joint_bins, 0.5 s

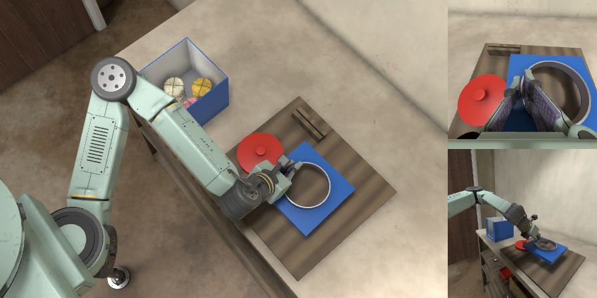R joints -46 108 91 135 126 83 -101, 722 -117 899, 74 6 -67, 8 -100 0, 5. Torso joints 608. Base. Camera 377 -316 1972, 21 30 -93, 77 -63 -3

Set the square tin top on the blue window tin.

58 117 75 150 99 124 178 1 128 128 128 128
